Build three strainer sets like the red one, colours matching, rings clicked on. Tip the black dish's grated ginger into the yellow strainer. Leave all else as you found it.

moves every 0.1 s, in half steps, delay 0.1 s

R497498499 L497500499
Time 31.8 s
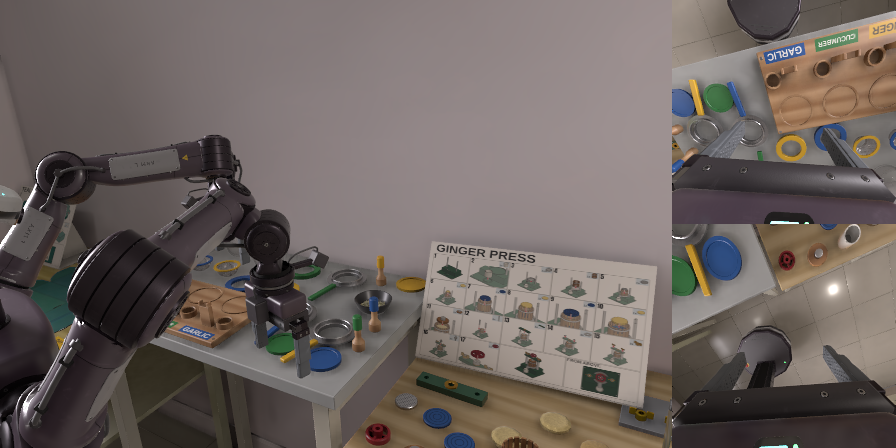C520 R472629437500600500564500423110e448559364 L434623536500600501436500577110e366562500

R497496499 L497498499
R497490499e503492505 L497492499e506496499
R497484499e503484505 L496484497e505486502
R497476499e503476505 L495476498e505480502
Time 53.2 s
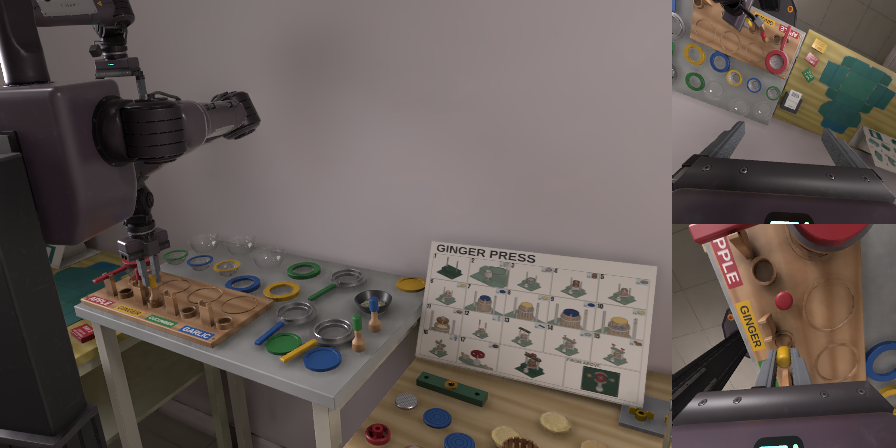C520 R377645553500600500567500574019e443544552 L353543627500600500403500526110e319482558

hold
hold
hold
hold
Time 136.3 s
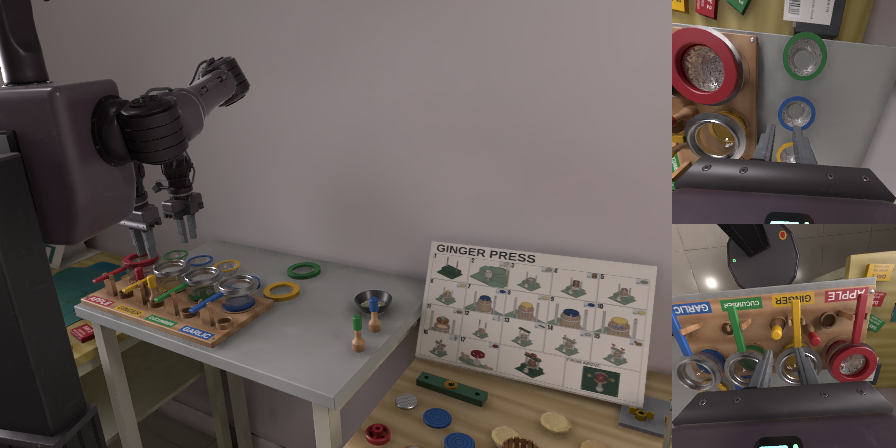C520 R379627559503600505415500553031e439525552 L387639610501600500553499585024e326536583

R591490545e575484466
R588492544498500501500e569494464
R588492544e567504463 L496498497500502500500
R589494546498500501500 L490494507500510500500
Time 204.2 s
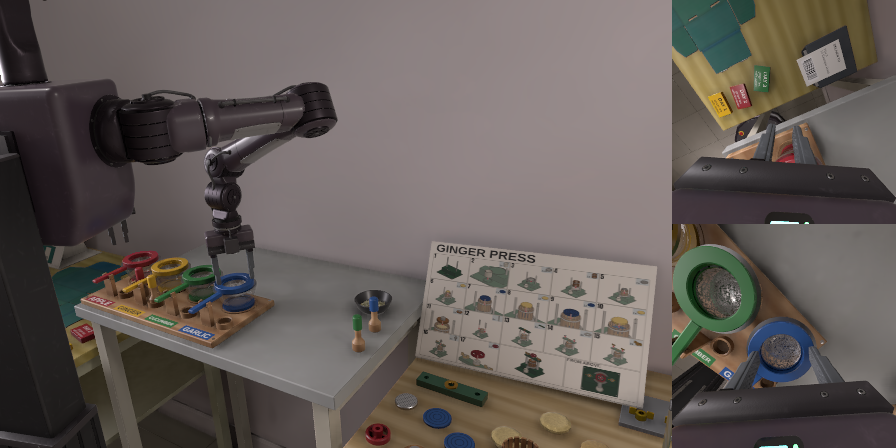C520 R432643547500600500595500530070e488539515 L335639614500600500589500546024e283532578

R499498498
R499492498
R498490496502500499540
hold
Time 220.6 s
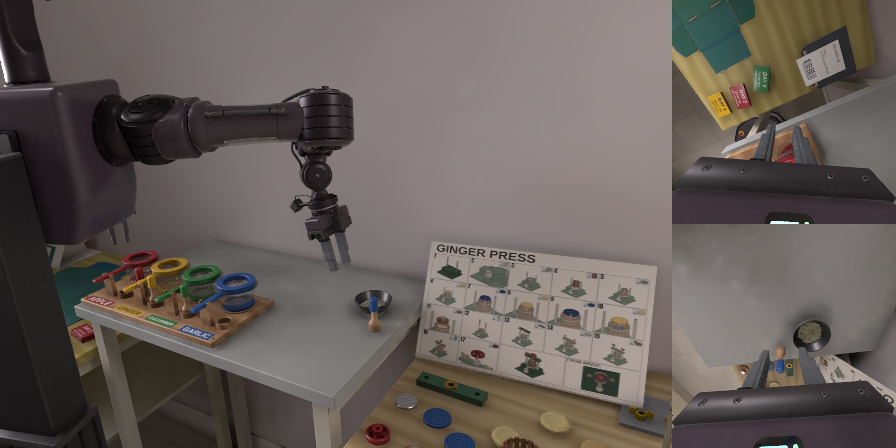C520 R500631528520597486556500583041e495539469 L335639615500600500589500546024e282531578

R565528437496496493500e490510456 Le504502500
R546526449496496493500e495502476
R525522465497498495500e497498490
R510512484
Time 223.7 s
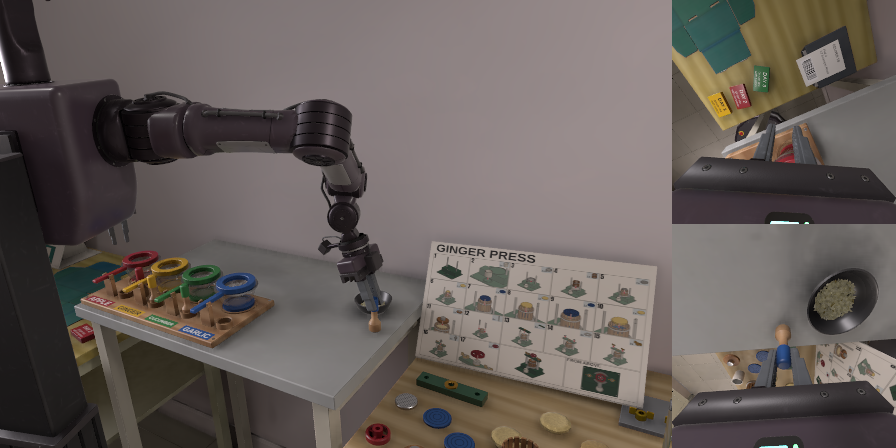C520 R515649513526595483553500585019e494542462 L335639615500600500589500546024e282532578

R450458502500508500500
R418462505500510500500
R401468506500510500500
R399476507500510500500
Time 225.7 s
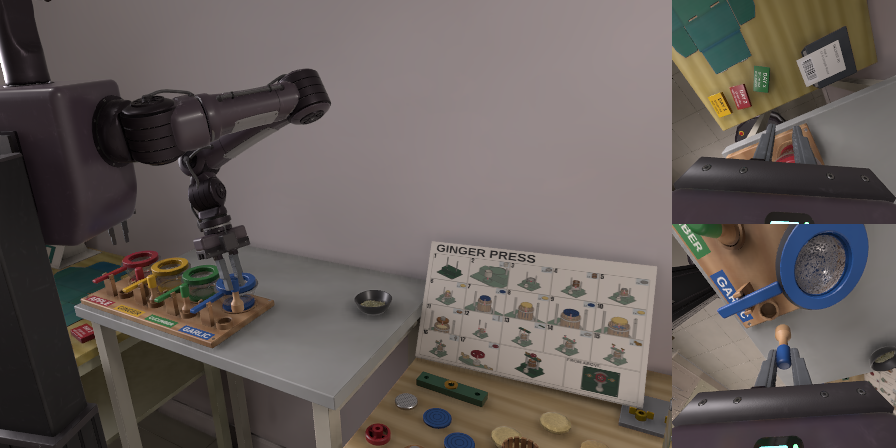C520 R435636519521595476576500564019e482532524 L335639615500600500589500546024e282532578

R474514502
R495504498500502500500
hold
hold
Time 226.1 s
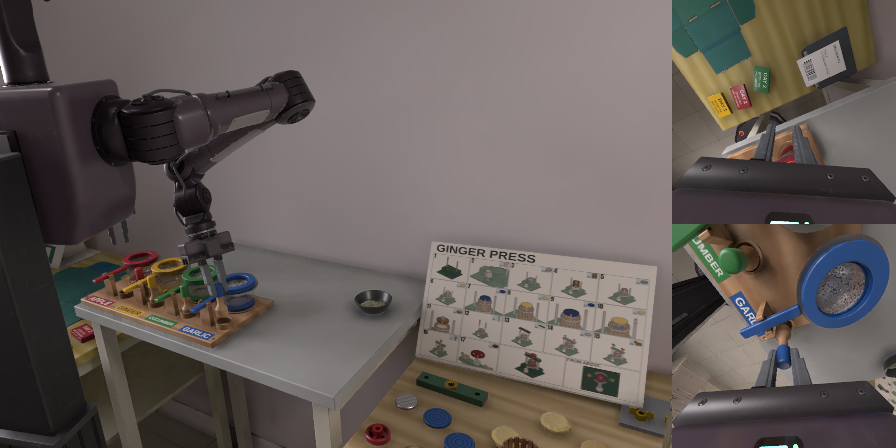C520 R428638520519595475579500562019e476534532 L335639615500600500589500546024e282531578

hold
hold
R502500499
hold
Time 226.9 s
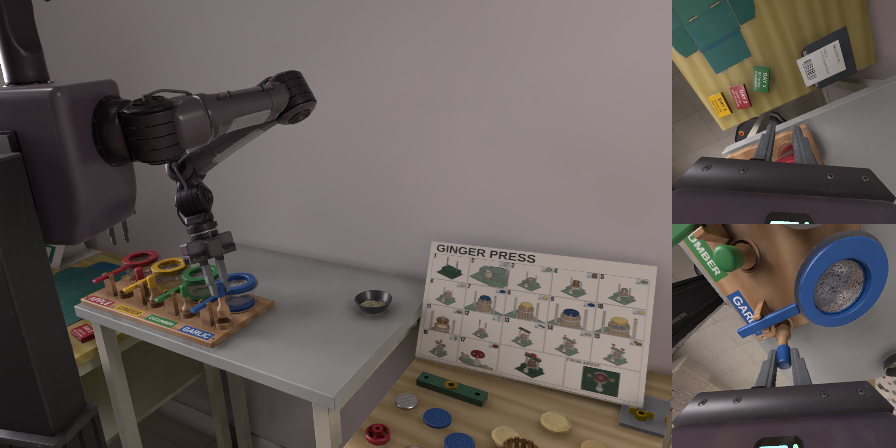C520 R429639520519595475579500561019e476534531 L335639615500600500589500546024e282531578

R497508499
R497518499
R499524498
R499522498
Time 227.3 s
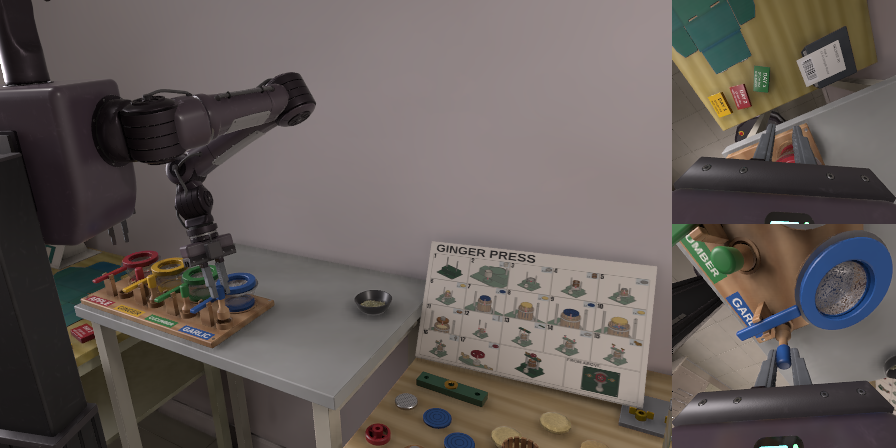C520 R428641520520595475579500561019e476535532 L335639615500600500589500546024e282531578

R499518498
R501512497501500502516
R501506497
R499502498
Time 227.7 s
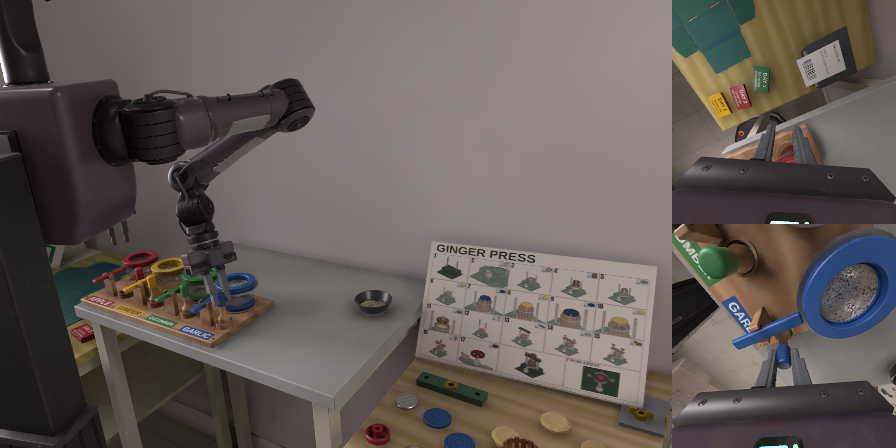C520 R428645520519595475579500561019e475538533 L335639615500600500589500546024e282531578

hold
R499500498
hold
hold
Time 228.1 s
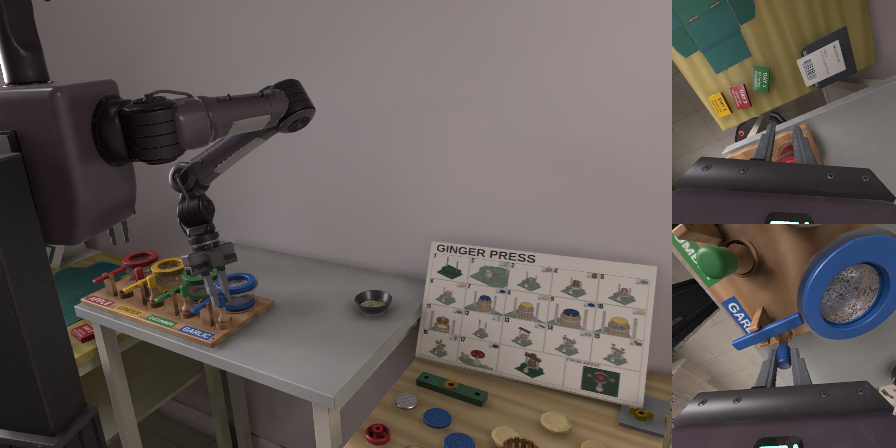C520 R428645520519595475579500561019e475538533 L335639615500600500589500546024e282531578

hold
hold
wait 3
R500500496
hold
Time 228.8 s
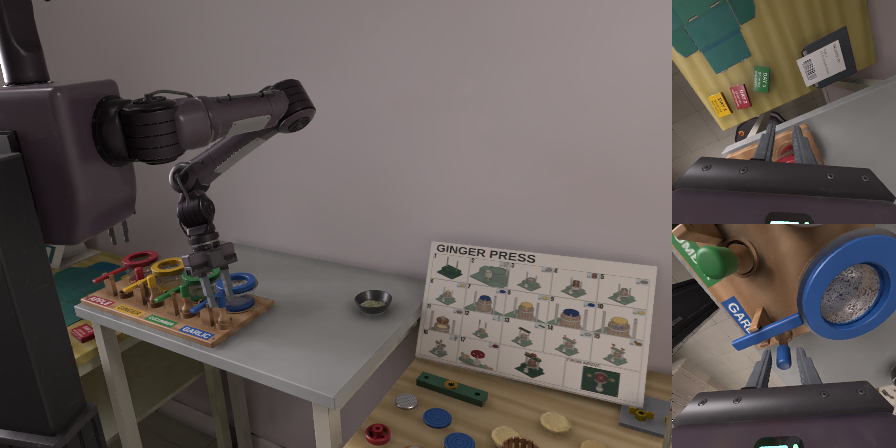C520 R428645520519595475579500561035e475538532 L335639615500600500589500546024e282531578

hold
hold
R499480498
R501460497
R510438497498498496500
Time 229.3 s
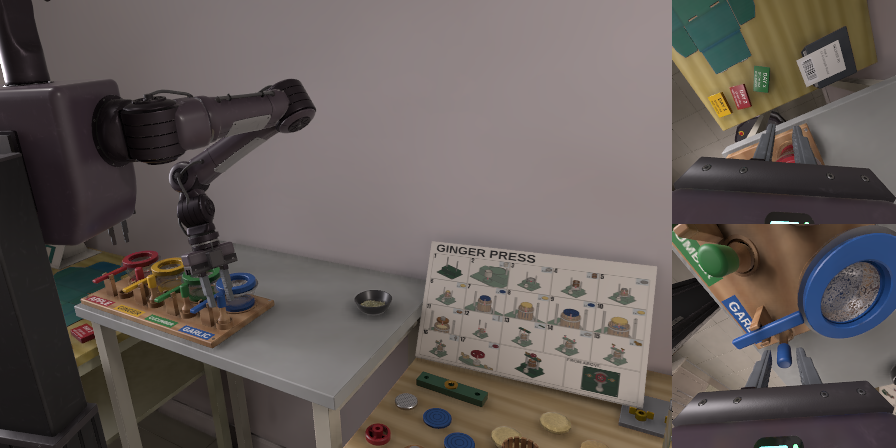C520 R428644520519595475579500561035e476537532 L335639615500600500589500546024e282531578

R523422502496494495540e506426484
R550428507493492495540e506408471
R576444510492492493540e518428451
R593466512491492491540e529462446
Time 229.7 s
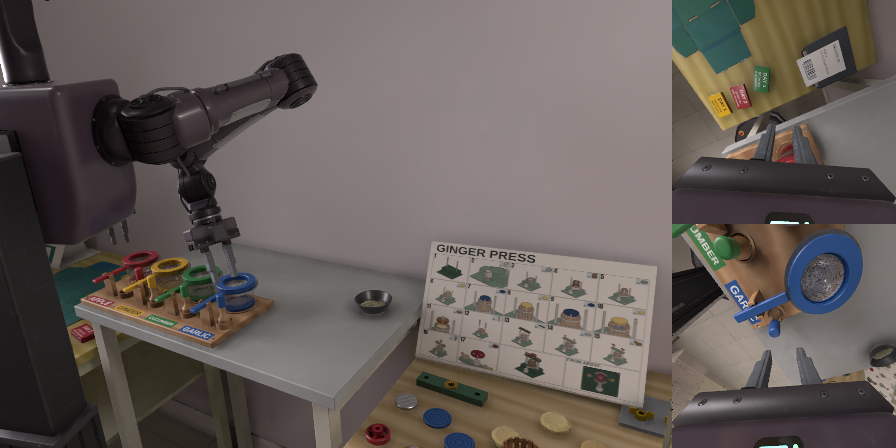C520 R434629521522594474576500564035e478523527 L335639615500600500589500546024e282531578

R603484514491490491540e527484451
R605498515491490491540e521494461
R604506516491490491540
R602510517491490491535
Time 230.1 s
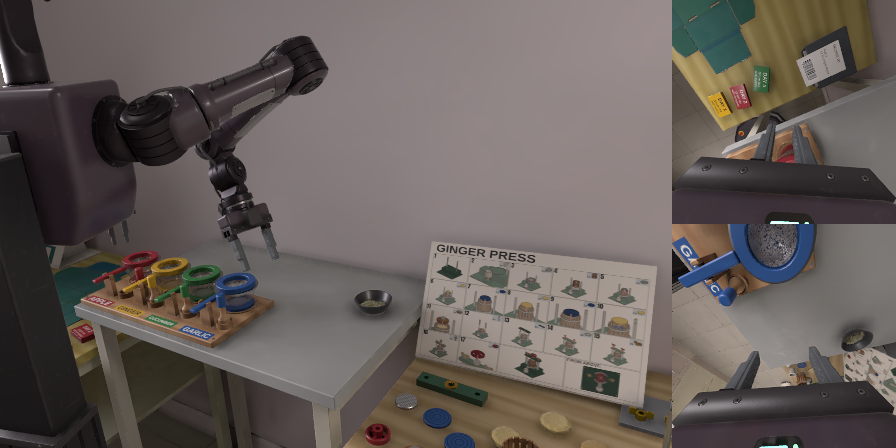C520 R456625525530590469572500569075e484518515 L335639615500600500589500546024e282532578

R602516517493490490500
R601522515492488488500
R599526516492488488500
R597530517493490490500
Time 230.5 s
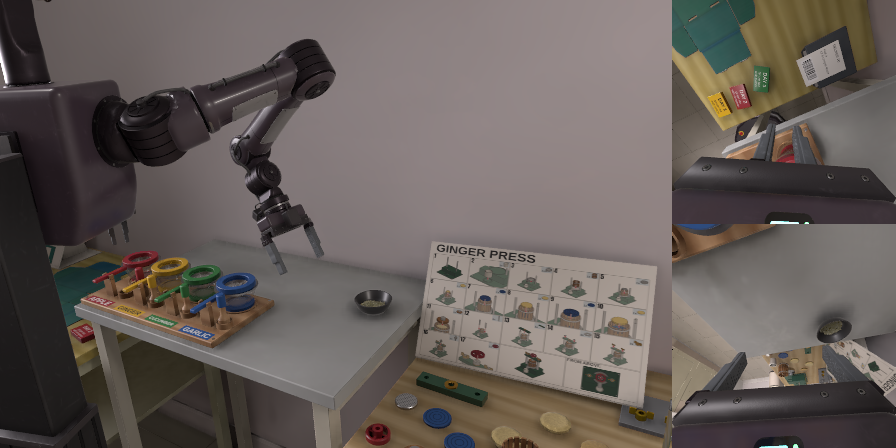C520 R479628528538586466566501575110e487520511 L335639615500600500589500546024e282532578

R596534515493490490500
R595538516495490489500
R592542515495490489500
R583548515495488489500e497550521
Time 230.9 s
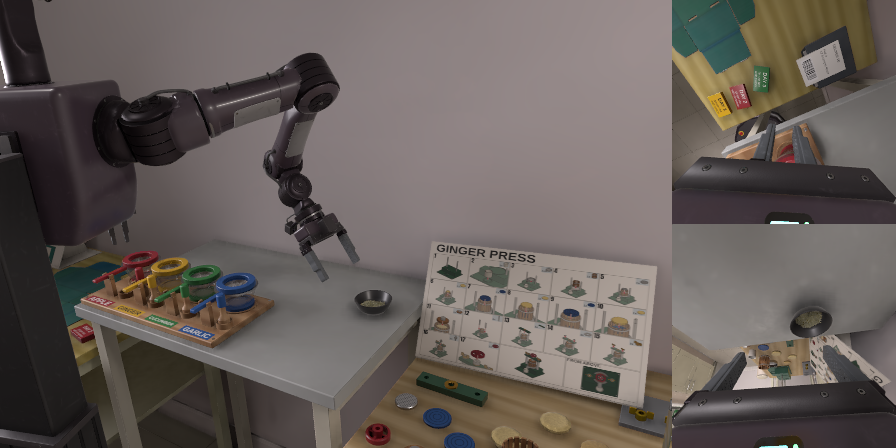C520 R500636532546581464561501579110e488527511 L335639615500600500589500546024e282532578

R570552515495488489500e498564519
R546548508496490491500e497558517
R524538504498492492500e494546514 Le506504504
R508520503e493526512
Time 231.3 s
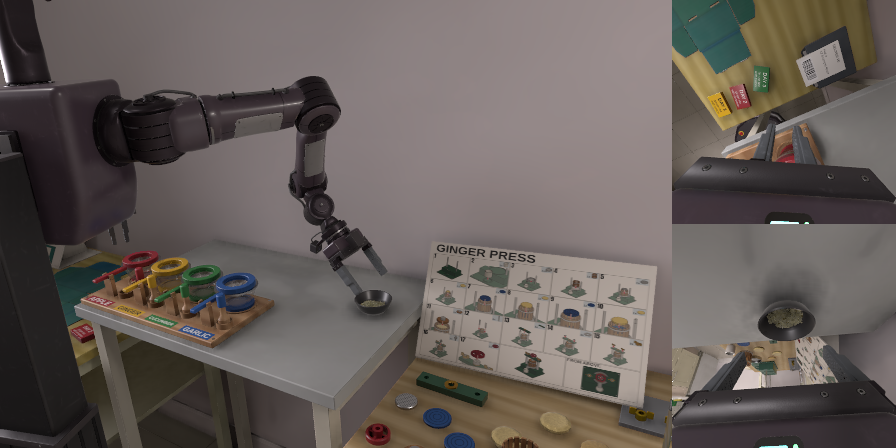C520 R516646535554576464555501584110e488538514 L335639615500600500589500546024e282531578

Re495512509
hold
hold
hold
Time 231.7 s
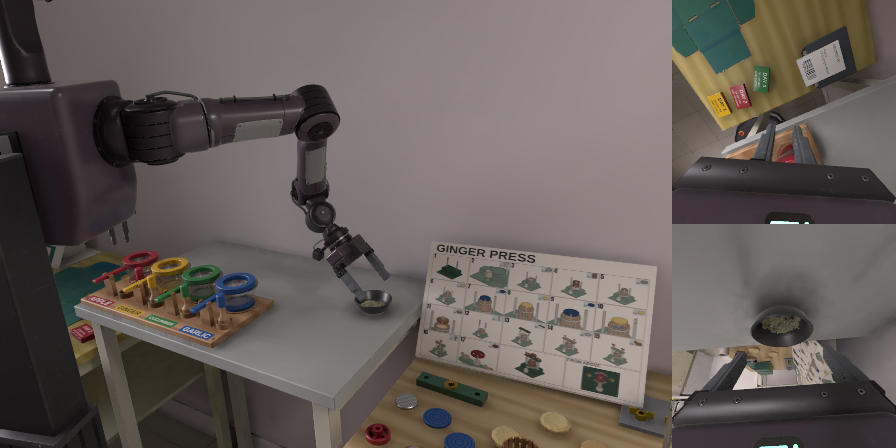C520 R518649536557574465553500585110e488541514 L335639615500600500589500546024e282532578

hold
hold
R497498499
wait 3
R499512498499500498500
R498526496
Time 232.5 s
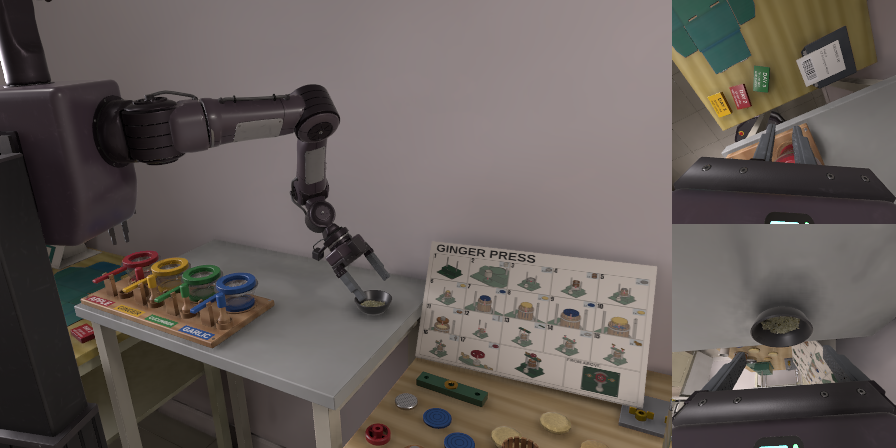C520 R517649536557575465553500585110e488541514 L335639615500600500589500546024e282532578

R498532496e491530513
R497530499e494536505
R498524496e494530505
R500516496500500500468
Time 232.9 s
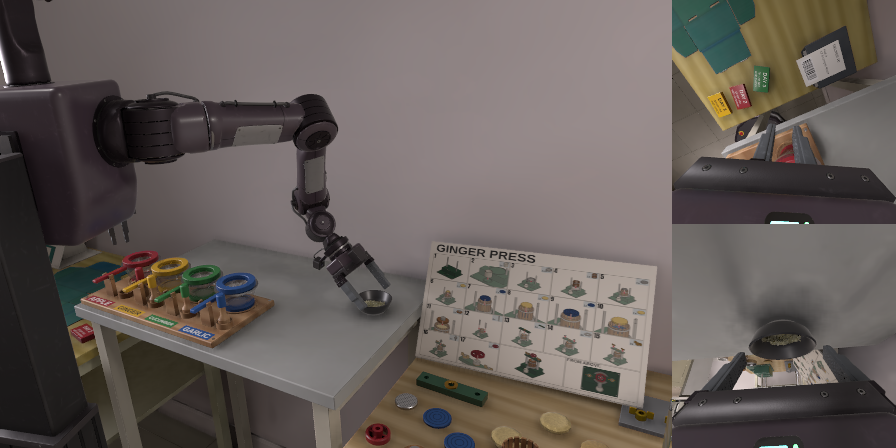C520 R517656536557574464553500585110e487546516 L335639615500600500589500546024e282532578

R499508498
R497502499
hold
hold
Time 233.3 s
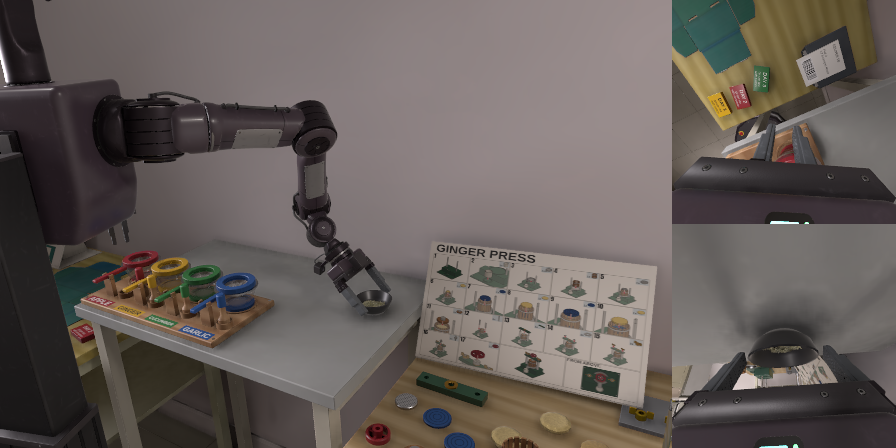C520 R518659536557574464553500585110e486548517 L335639615500600500589500546024e282532578

hold
hold
hold
hold
R496480500500498500500
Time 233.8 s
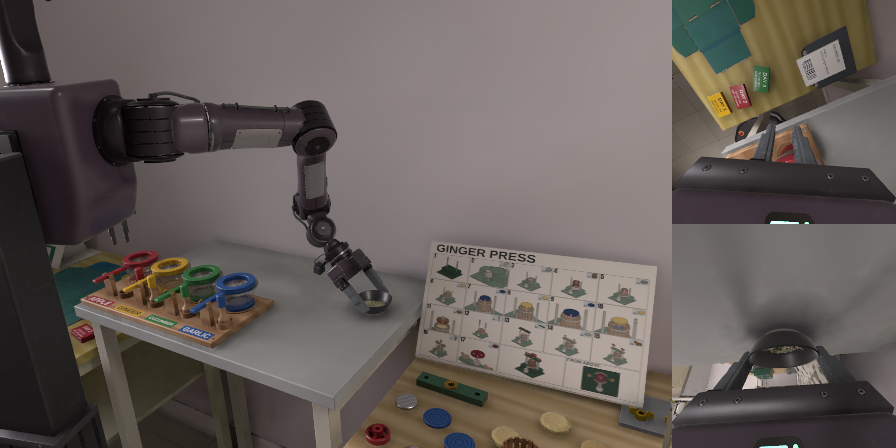C520 R517659536557574464553500585089e486548517 L335639615500600500589500546024e282532578

R487462502501494502500
R462450510503488505500
R435446516504482507500
R414450520504480507500
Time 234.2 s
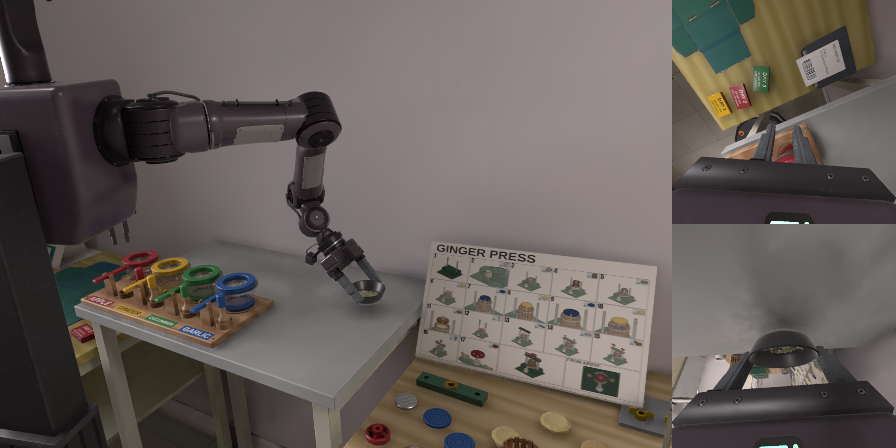C520 R512651538557576470547500588089e488544513 L335639615500600500589500546024e282532578

R406458522503480505500e492480520
R401464526503480505500e480476541
R401468526502480508500e473468549
R402470523502482508500e465462555
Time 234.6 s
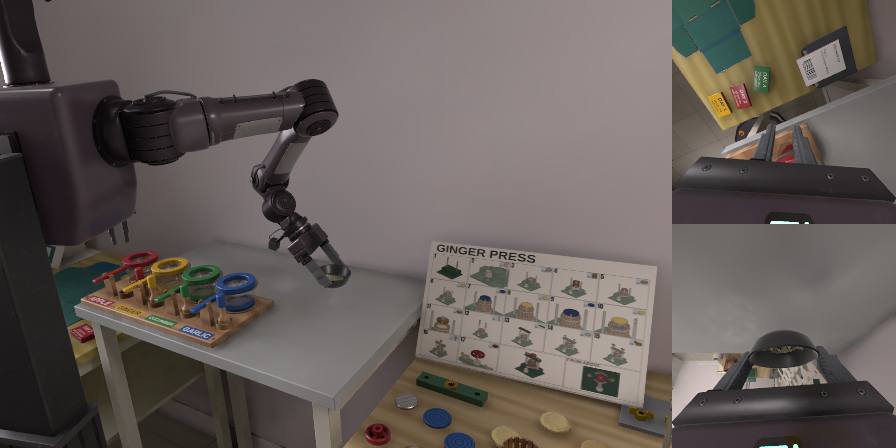C520 R491642543557580481532500595089e487538516 L335639615500600500589500546024e282532578

R401470521502482508500e457466559
R399472521502480508500e453470559
R398474523502480508500e443462561
R399476525500480509500e427450565
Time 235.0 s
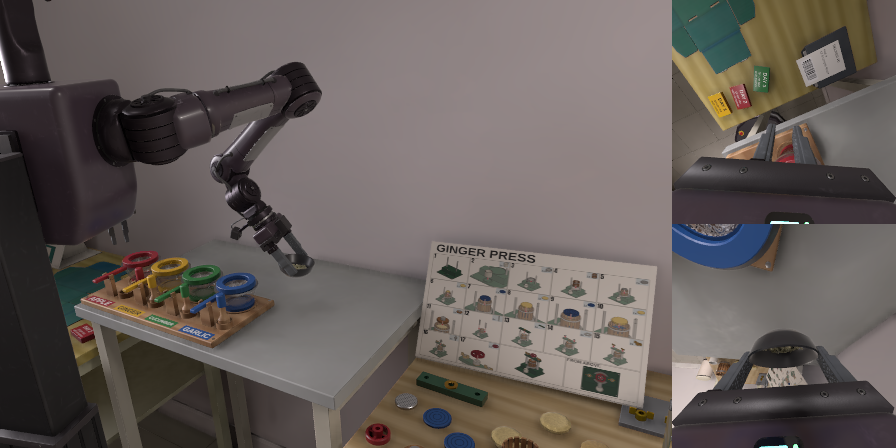C520 R469636549554583490518500598089e479530527 L335639615500600500589500546024e282532578

R399478525500480509500e418448560
R398478523500480509500e428464549
R400480522500482509500e428472540
R400480522500482509500e424472535
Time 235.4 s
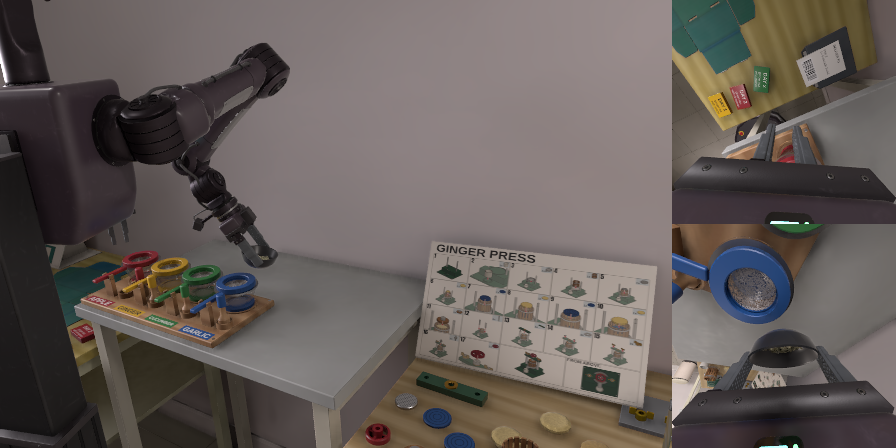C520 R446631554550587498502501600089e463520540 L335639615500600500589500546024e282532578

R400480522500480509500e430482530
R398482523500480509500e427480524
R398484523500480509500e423476520
R398484523500480509500e430486516
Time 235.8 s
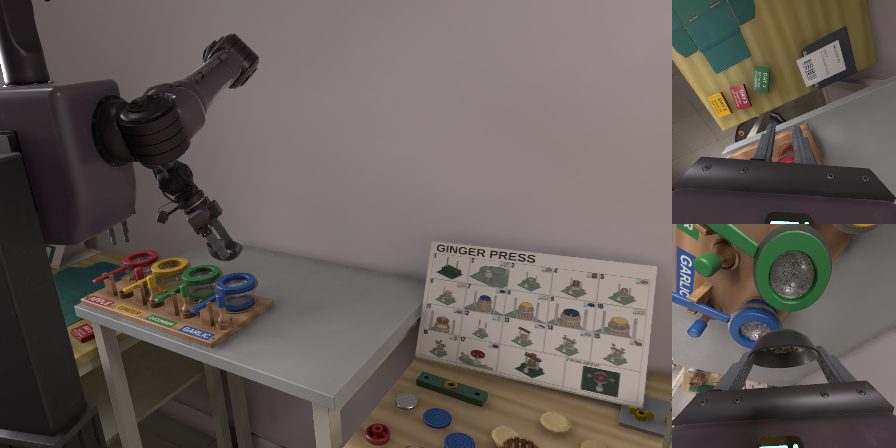C520 R424627560544590505487501599089e446514547 L335639615500600500589500546024e282532578

R397486521500480509500e437492513
R399488521497480508500e423484506
R401488521497480508500e423484502
R400492522498480510500e435498503
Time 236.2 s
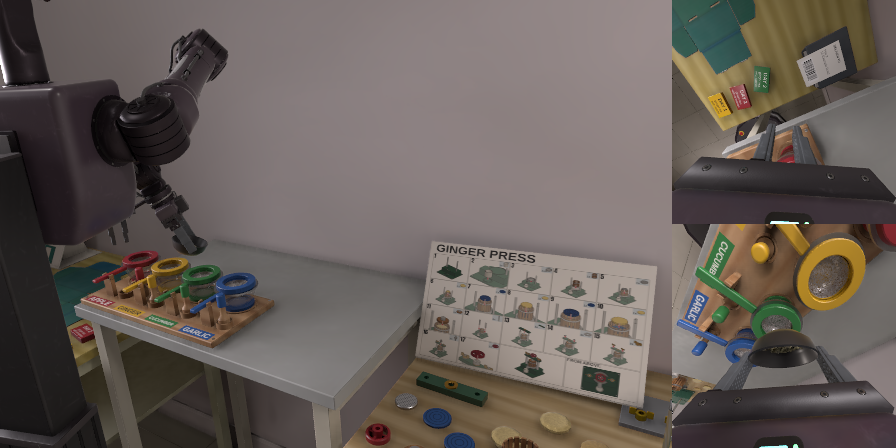C520 R400625566538592510472501596089e429511550 L335639615500600500589500546024e282532578

R399496521498480510500e443514506
R403502521497480508500e446528508
R411508519497480508500
R435516512499484507500
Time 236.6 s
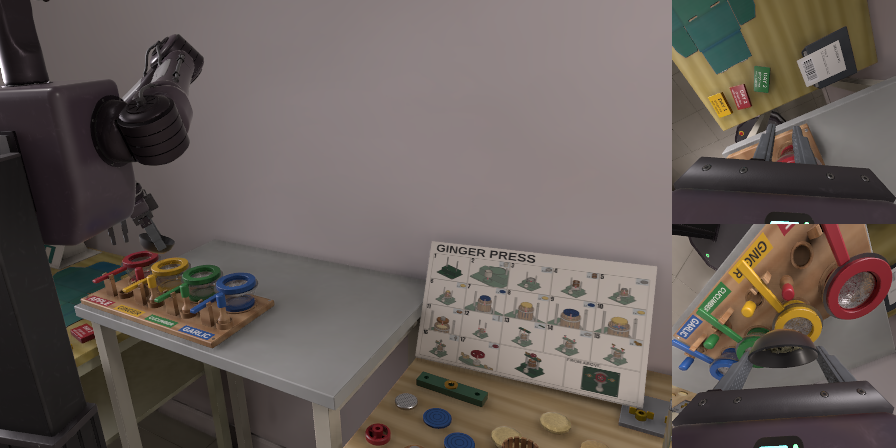C520 R378625571530594513457501590089e416512551 L335639615500600500589500546024e282532578

R461520506498488505500e481528507
R485514501e495524507
R499504498501498502500
hold
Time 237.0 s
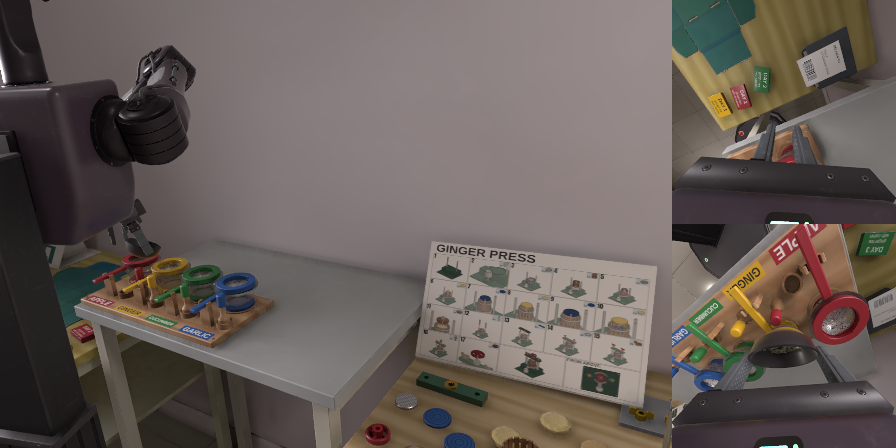C520 R370628573526596514451501587089e410518552 L335639615500600500589500546024e282532578

hold
hold
hold
R503498496
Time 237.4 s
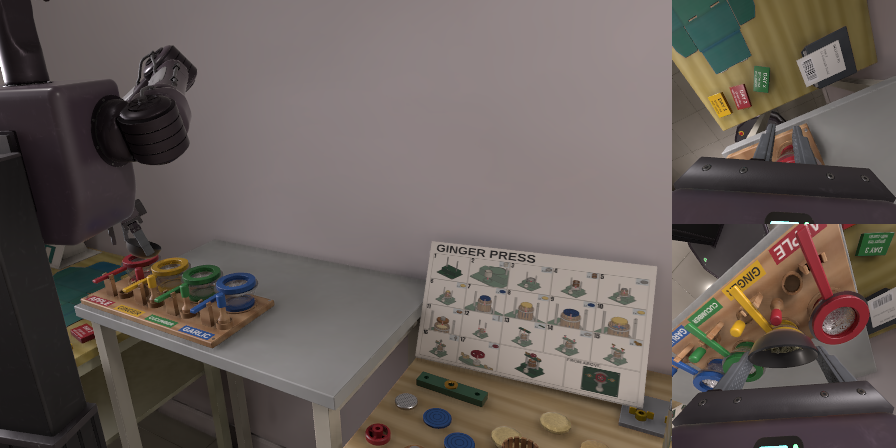C520 R370628573526596514450501587089e410518552 L335639615500600500589500546024e282532578

R505498496
hold
hold
hold
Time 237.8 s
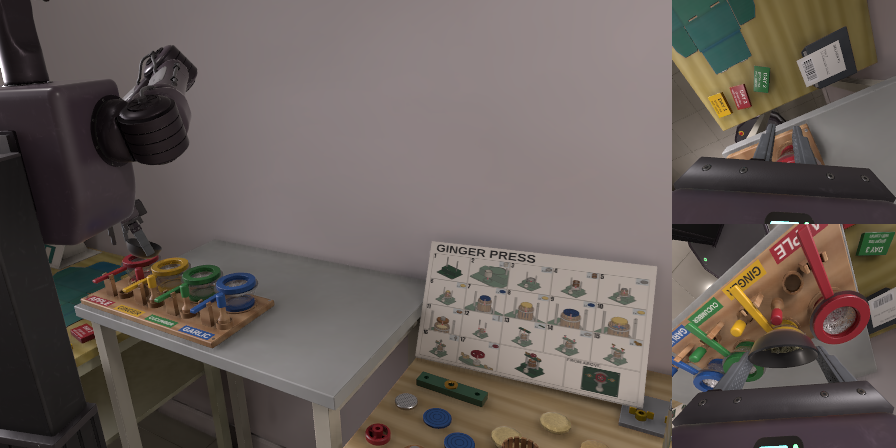C520 R371628572526596514451501587089e411518552 L335639615500600500589500546024e282532578

R504494498496500506500
R505492497494500514500
R506496499489500523500
R505502497485500528500
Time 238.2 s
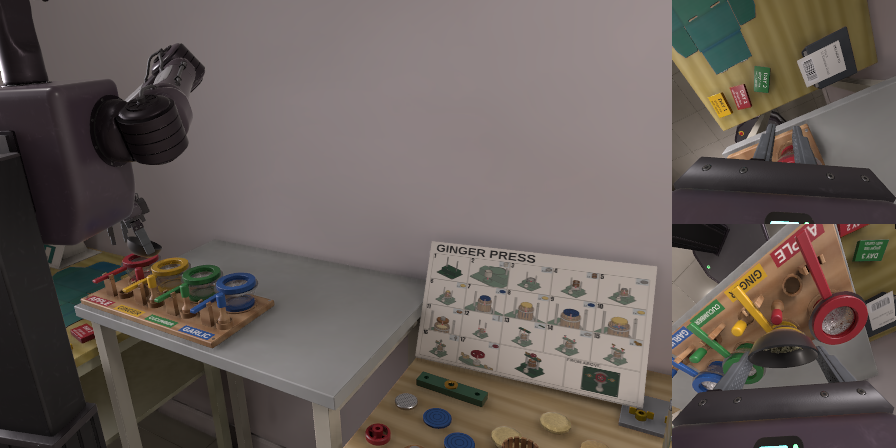C520 R371628573519598511450500587089e415517552 L335639615500600500589500546024e282532578

R506504499485500528500
R504504500485500528500
R504504498484500530500
R504504498484500530500
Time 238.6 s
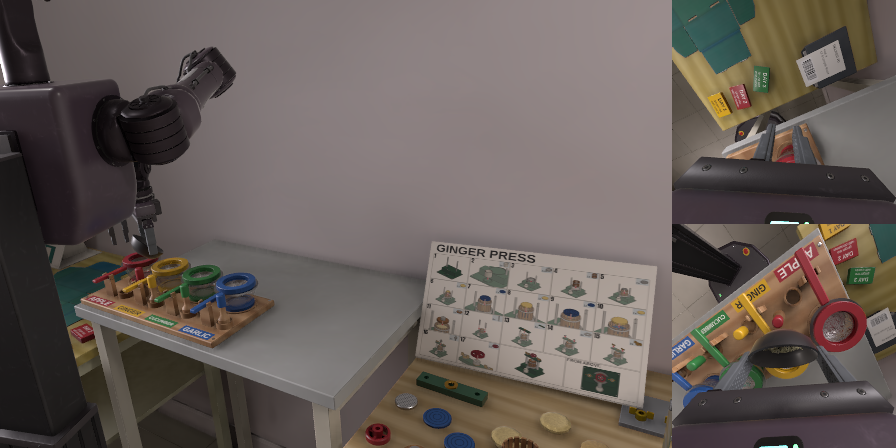C520 R372629573497600498450500587089e432520553 L335639615500600500589500546024e282532578

R506504499484500530500
R507506501484500530500
R510508502484500530500
R509510500483500528500
